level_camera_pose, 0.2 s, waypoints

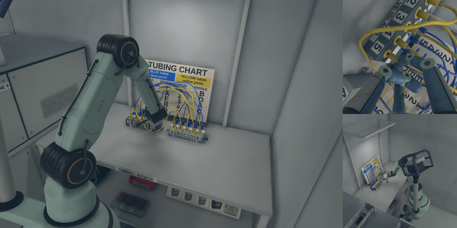R -72 629 1060, -12 57 81, 2 -81 58, 14, tips 0 28 101, 7 0 142, -9 2 143. Base. Camera 712, 2 49 87, 100 -4 0
R482657515488557581502419558014t500500500i500500500m500500500 B500500500

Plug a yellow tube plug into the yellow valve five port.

R482657514487557581504419558001i486498492m513498493
